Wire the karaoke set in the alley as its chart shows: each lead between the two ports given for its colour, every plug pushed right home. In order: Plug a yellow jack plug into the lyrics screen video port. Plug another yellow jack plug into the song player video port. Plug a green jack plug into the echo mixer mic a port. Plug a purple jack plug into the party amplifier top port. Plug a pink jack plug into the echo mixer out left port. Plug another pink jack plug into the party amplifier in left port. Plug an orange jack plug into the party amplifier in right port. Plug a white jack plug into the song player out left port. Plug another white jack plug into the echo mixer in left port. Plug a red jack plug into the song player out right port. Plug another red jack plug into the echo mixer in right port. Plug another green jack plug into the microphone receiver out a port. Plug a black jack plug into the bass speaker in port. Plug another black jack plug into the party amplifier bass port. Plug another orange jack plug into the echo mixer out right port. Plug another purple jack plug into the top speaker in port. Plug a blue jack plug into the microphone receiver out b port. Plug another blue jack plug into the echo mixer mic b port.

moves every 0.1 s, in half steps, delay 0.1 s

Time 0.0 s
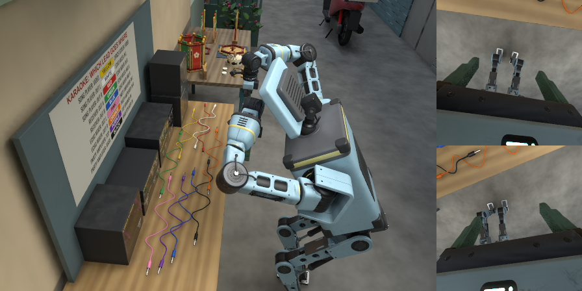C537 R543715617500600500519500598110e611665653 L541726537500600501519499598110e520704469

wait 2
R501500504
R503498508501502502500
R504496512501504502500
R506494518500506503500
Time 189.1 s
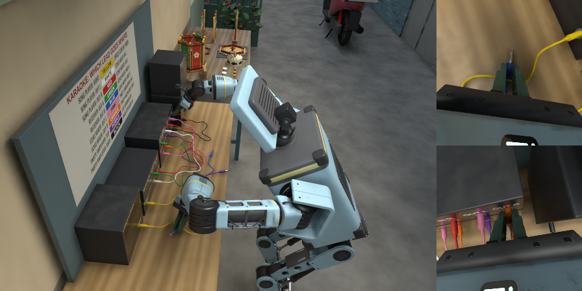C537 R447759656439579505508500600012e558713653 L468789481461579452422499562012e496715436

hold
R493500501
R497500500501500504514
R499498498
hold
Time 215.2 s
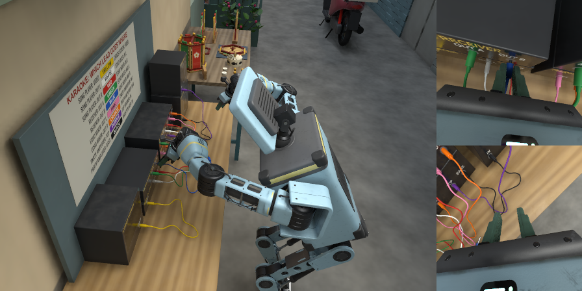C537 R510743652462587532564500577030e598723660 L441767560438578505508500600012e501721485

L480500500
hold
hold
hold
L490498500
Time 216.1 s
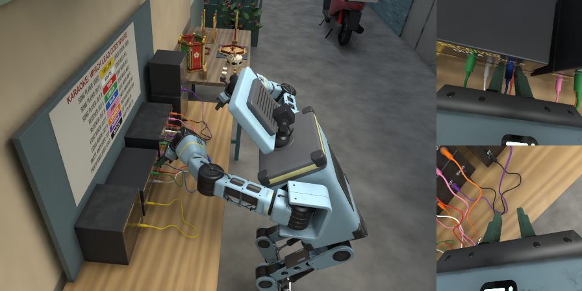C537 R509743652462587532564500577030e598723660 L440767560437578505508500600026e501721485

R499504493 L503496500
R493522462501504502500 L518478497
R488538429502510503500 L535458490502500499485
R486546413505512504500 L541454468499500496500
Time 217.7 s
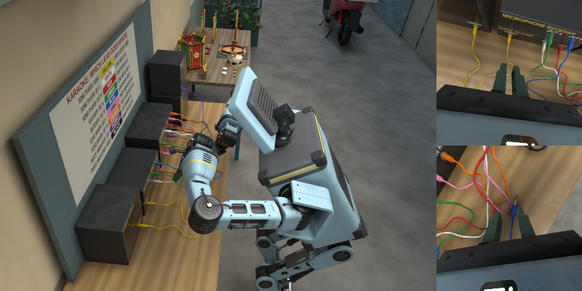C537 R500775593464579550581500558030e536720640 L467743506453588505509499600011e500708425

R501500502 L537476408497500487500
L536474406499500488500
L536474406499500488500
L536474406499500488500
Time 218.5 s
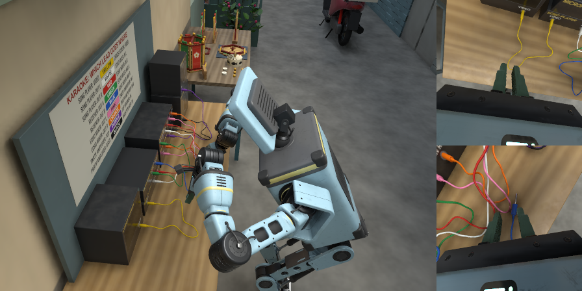C537 R500775593464579549581500559030e536720641 L483731465466594503509500600011e522709392

L536474406499500488500e566504444
L536472406499500488500
L532474414499500488500
L521486448
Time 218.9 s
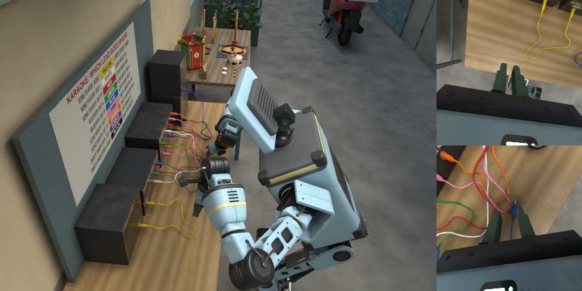C537 R500775593464579549581500558030e536720641 L491725445474597503510500600011e536710381

L508496484
L500500500
hold
hold
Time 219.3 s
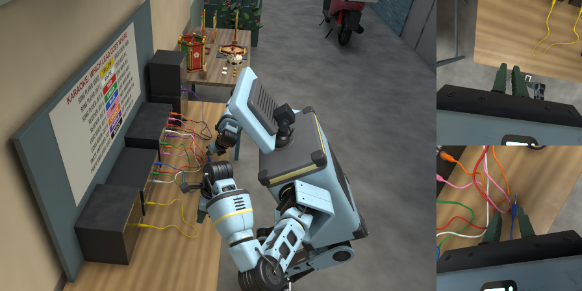C537 R500775593464579549581500558030e536720641 L493724441476597502510500600011e537711380

hold
R497518510500516500491e492492493
R496534518502532499500e481486482
R496540521502536499500e478480479
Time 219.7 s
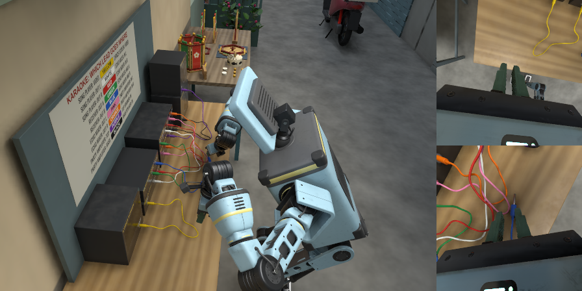C537 R500779595471579554588499548021e534719639 L493724441476597502510500600011e537710380

R499540518500534500500e480482477
R500536513500524500500e485498484
R499532508500514500500e491514492
R499532506e495514496
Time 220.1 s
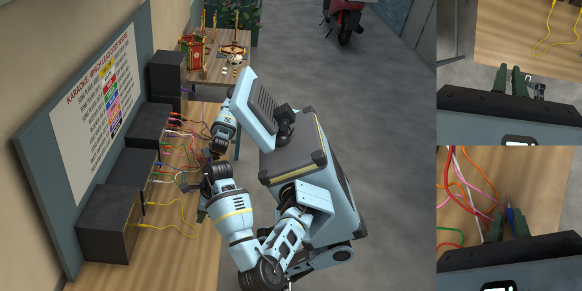C537 R500787598482579559595499531021e531718636 L493724441476597502510500600011e537710380

R498528501e496512498
R499516498
R502510499
R502510499499500498479
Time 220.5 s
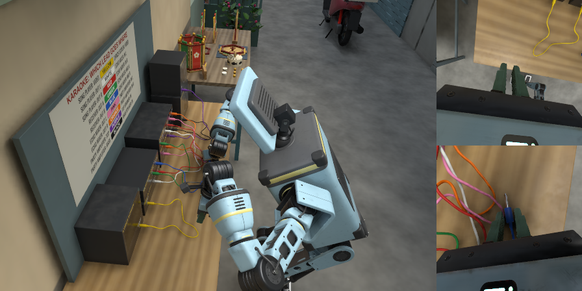C537 R499790598481578560595500530021e530719635 L493724441476597502510500600011e537711380

hold
R503510500
hold
hold
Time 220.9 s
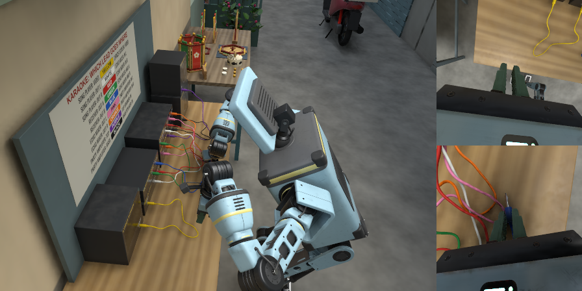C537 R499790598481578560595501530012e530719635 L493724440476597502510500600011e537711380

hold
R506480501
R504450502499496496500
R496442501500484500500
R493450501500472500500
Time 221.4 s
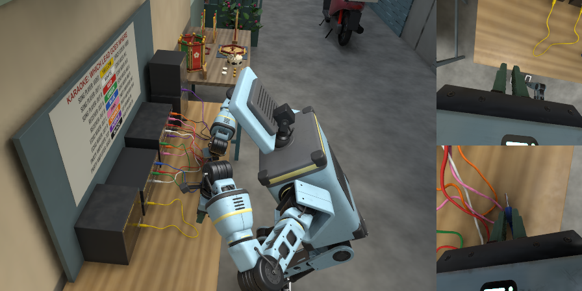C537 R499783598480579558595500533012e533716637 L493724441476597502510500600011e537711380

R493458501500466500500e529470521
R491460502501466502500e530472520
R490462500501466502500e534478524
R487464500500464500500e537484522
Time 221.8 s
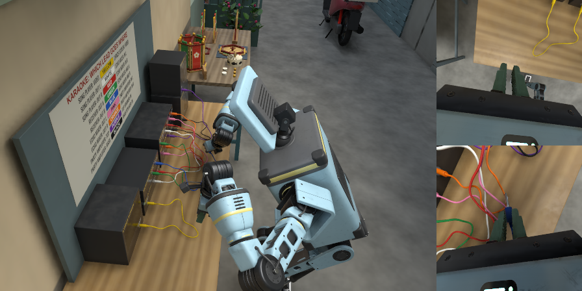C537 R497774598466578552583500555012e539710642 L493725441476597502510500600011e537711380

R482462499500464500500
R477466500500464500500
R473466501500466500500
R470466500500466500500
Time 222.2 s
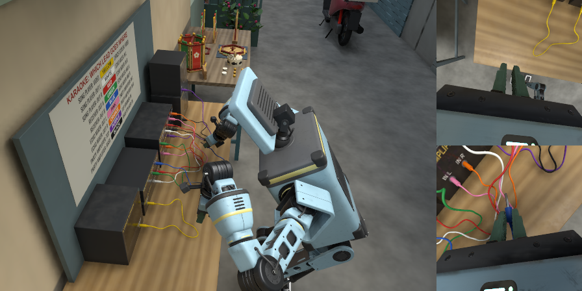C537 R493766598453579541565500576012e548708647 L493724441476597502510500600011e537711380

R466466501500464500500
R463468501500464500500
R459470499500464503500e529492511
R458476497500466503500e522494508
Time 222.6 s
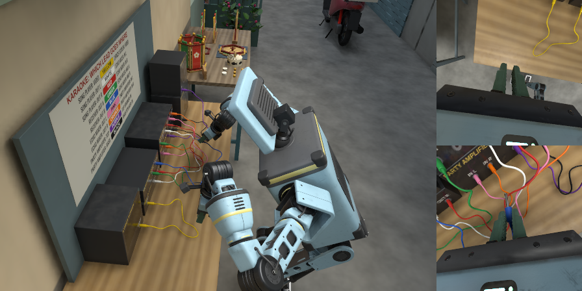C537 R485759598444579526542499591012e555707651 L493724441476597502510500600011e537711380

R455482497501470502500
R453488498501472502500
R452494497501478504500
R452502497499486506500
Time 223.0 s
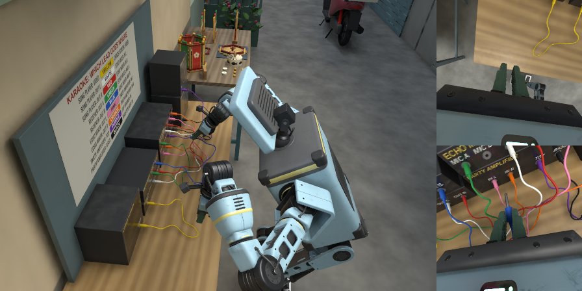C537 R475755598439578514521499598012e556707651 L493724441476597502510500600011e537710380

R448508495501488507500
R445512494501488507500
R448514495501490507500e475504487
R451512495501490507500e479500489
